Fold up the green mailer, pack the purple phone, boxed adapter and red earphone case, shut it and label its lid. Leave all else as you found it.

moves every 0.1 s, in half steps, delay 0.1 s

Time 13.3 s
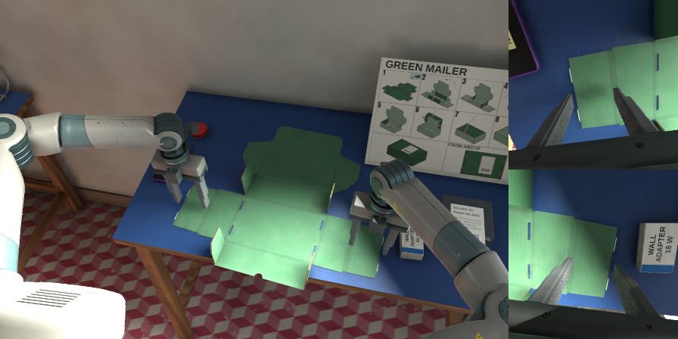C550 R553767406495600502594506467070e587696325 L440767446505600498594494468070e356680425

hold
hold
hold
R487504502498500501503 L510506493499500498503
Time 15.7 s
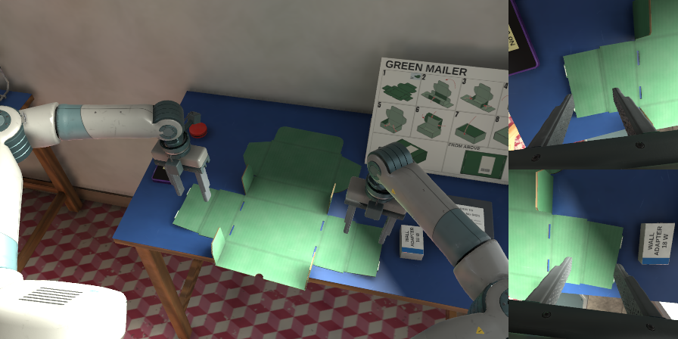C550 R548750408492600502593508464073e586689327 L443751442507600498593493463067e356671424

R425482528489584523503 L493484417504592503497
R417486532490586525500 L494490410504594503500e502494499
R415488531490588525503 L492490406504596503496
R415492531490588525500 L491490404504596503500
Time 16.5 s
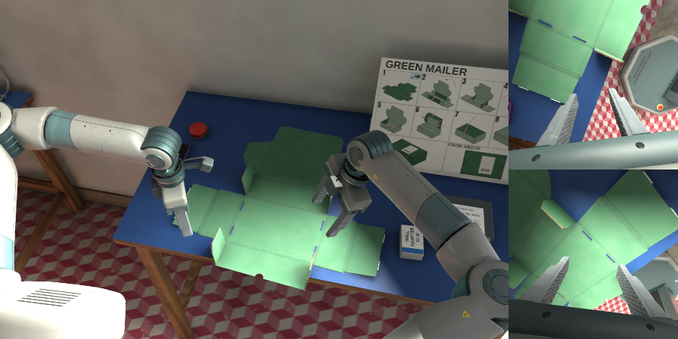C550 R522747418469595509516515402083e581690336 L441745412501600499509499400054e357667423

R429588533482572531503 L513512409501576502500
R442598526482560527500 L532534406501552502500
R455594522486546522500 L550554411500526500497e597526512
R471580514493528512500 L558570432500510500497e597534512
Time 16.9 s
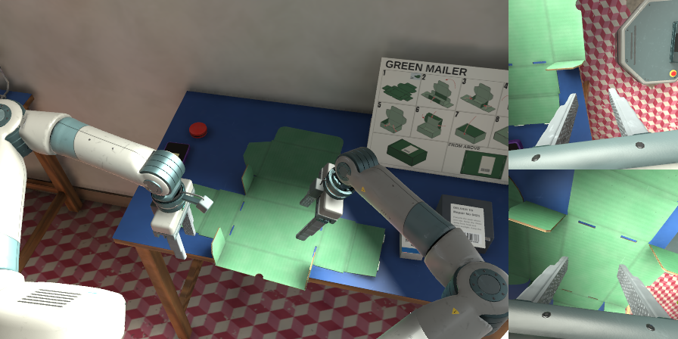C550 R511761423458590513476503403086e579700339 L445748397500600501469501405054e368669425

R485564505 L556570459
R494540501499506503500 L536552482
R497528499500502500500
hold
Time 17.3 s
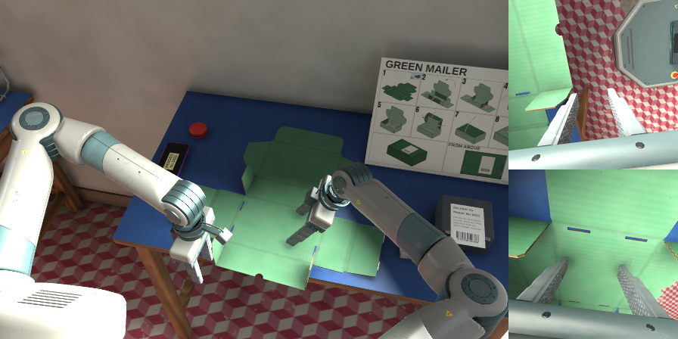C550 R509768425455588515468500405086e578703339 L453758390500600501467501406051e379674426

hold
hold
hold
hold
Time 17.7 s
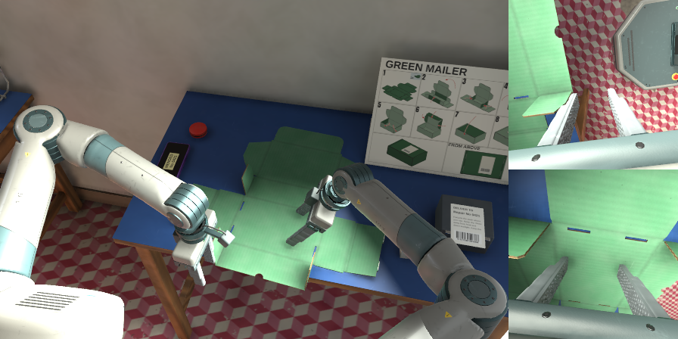C550 R509768425455588515468500405086e578703339 L453759390500600500467500406051e378675426

hold
hold
hold
L499498503
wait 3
L504496513
L508492525
L511482530
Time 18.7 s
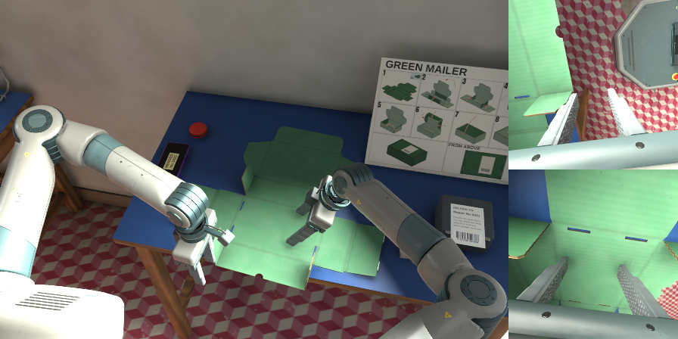C550 R509768425455588515468500405086e578703339 L453759391500600500467501406051e378675426

L511474530
L511468537505500497500
L515470544510500497500
R496528497 L517472552515500495503
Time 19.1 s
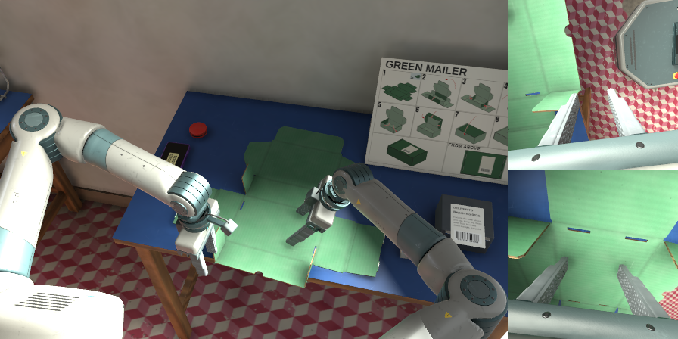C550 R509768425455588516467500405086e578703339 L455755395500600501467501406050e377673426

L519476557519500493503
L522486563521500492500
L521494565519500493500
L521504565519500493500e502496499
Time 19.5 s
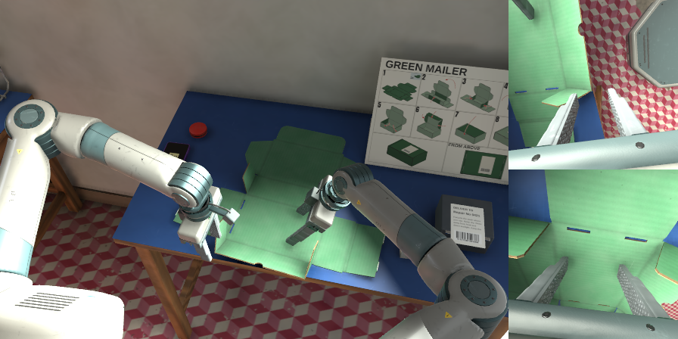C550 R509768425455588516467500406086e578703339 L458751405504599511467511406052e377669425

L520512564519500493500
L517522558517500494500
L517526554517500494500
L521518552515500495500
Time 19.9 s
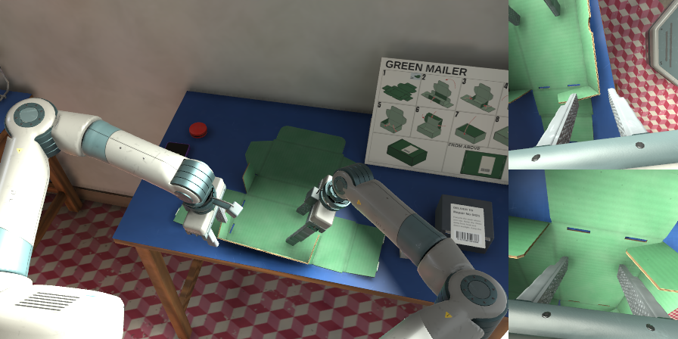C550 R509768425455588516467500406086e578703339 L462751415507597521468523408053e377669425

L530510548514500493500
L553508525500500487500
L575512499483500475497
L595532476464502462500
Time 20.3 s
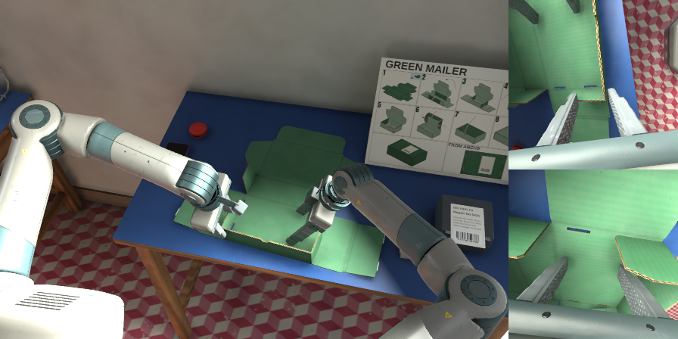C550 R509768425455588516467500406086e578703339 L467753421512596526469529409053e379672426

L609554464448506452500e478608513
Re495512504 L609574462440510447500e470640511
L604576467443514448500
L578574477457510459500
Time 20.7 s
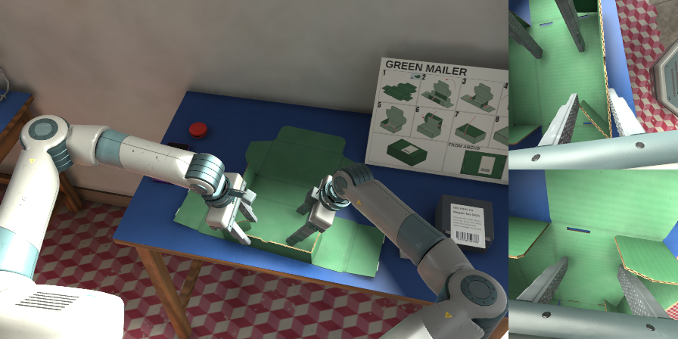C550 R509768425455588516467500406086e578703339 L484761415536593499470510405050e376691428

L551568486472506471500
L523546493
L511534495
hold
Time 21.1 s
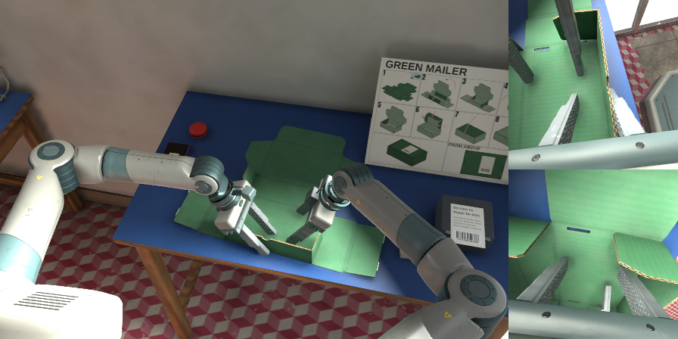C550 R509768425456588516467500406086e578703340 L492768413550585485468502405049e374702427

hold
hold
hold
R509488496496500487497
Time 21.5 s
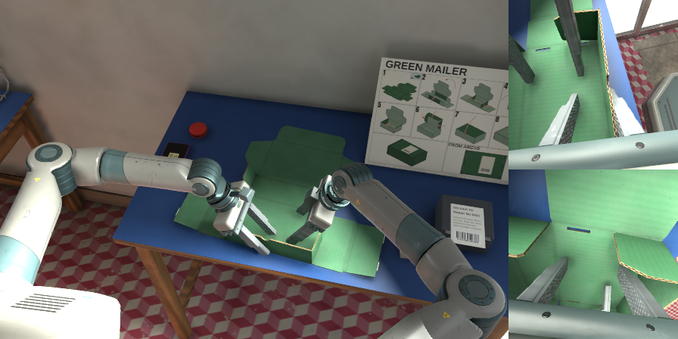C550 R509768425456588516467500406086e578703340 L492768413551585486469503405049e373702427

R524446495489500472495
R541408498485502461500
R553378508486502458507e469384546
R568390525486502458500e461396548
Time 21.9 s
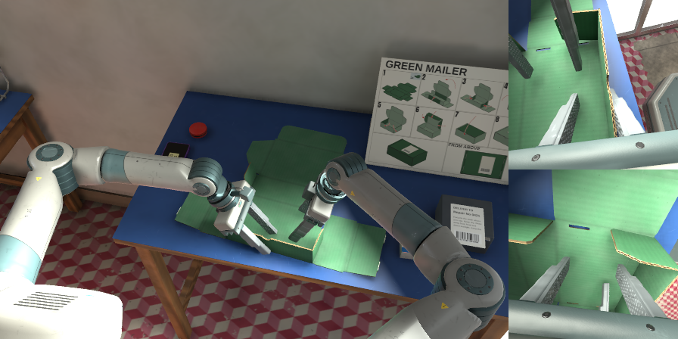C550 R512759425469594511466500406081e576692345 L492768414552585486469503405049e373702427

R579410544487500460508
R589438563485500461500
R591464571487500464500
R574514564489500474500
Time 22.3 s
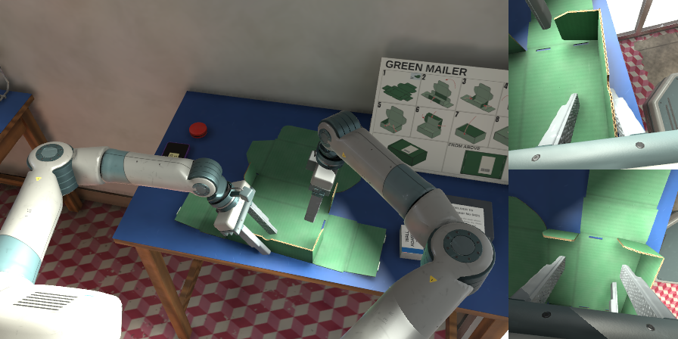C550 R525745432491600503466500406096e566679355 L492768414552584486469504405050e373702427

R550560551495500485500
R528586531
R514584515501500497496 L505532491493504504500
R504556498
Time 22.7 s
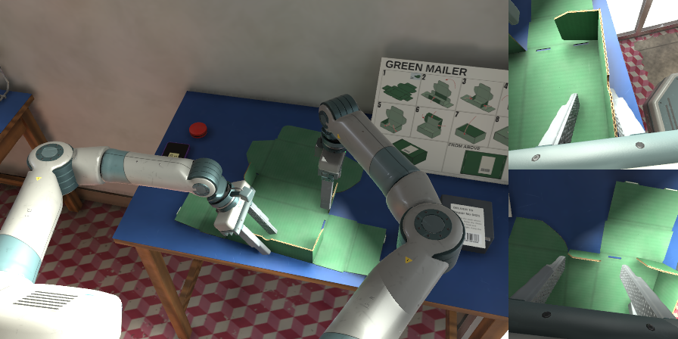C550 R533753440500600500466499406096e561684360 L492768414552584486469504405050e373702427

R496528482
R493502477
R493490472
R489480470
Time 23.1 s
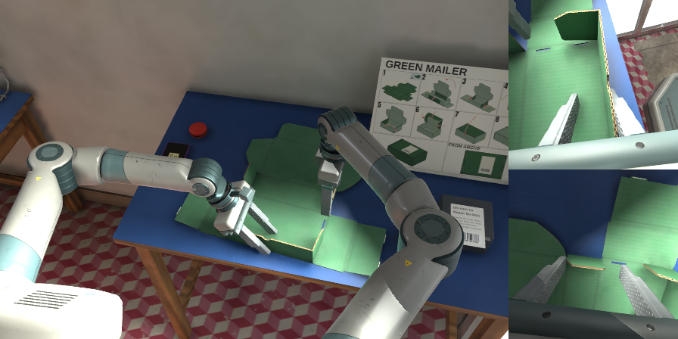C550 R532757438501600501465501406093e564685358 L492768414552584486468504405050e373702427

R487474464
R485474456
R484476450
R483482446
